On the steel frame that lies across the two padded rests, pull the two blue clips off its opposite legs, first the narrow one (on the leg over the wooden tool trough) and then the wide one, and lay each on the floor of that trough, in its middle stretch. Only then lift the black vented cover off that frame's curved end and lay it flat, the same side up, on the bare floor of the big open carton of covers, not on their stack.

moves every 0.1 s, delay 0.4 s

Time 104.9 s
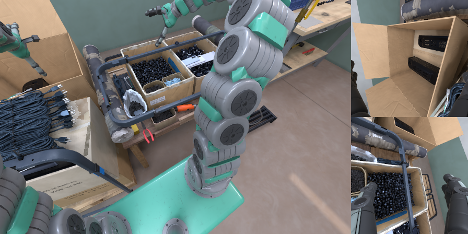C557 R470595442426562525473438574126t500425646i512574647m488574647e541531367 L337597398460564565534577445126t500602625i512399629m488398629e398530303

hold
hold
hold
hold
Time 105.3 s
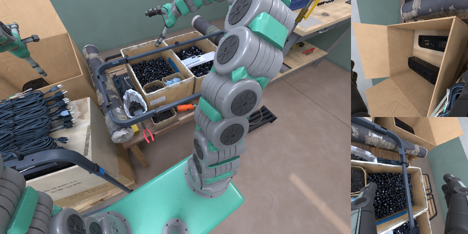C557 R470595442426562525473438574126t500425646i512574647m488574647e541531367 L337597398460564565534577445126t500602625i512398629m488398629e398530303

hold
hold
hold
hold
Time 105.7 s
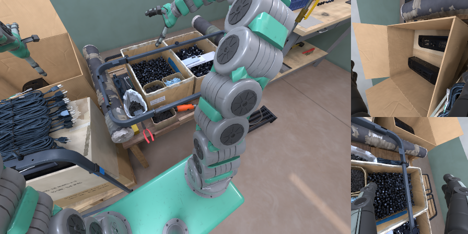C557 R470595442426562525473438574126t500425646i512574647m488574647e541531367 L337597398460564565534577445126t500602625i512399629m488398629e398530303

done
